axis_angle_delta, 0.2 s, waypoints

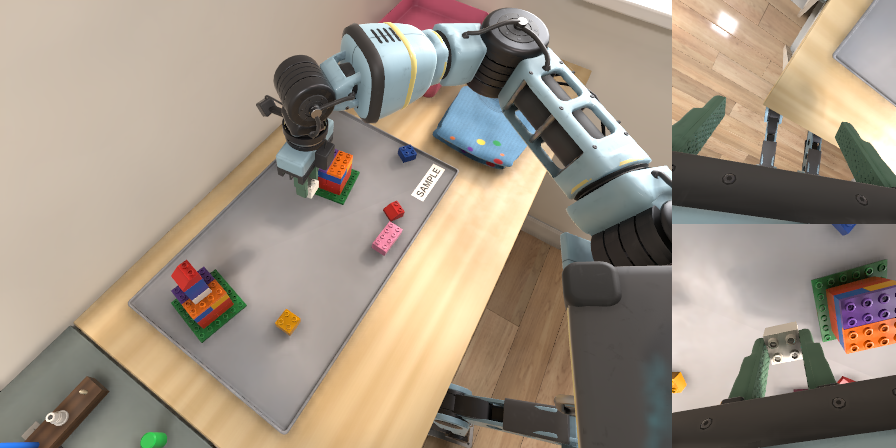R 542 -361 887, 1 0 -100, -21 -98 0, 30. L 415 133 1024, 0 0 -100, 0 -100 0, 110. Base. Camera 415 27 1431, 9 -50 -86, -97 -24 4

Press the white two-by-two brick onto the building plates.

right position: -1.4 -4.6 0.8; rotation: -0.53 0.73 0.42 0.2; gripper: 2.0
left position: 0.0 -0.1 0.1
base: 0.0 0.0 0.0
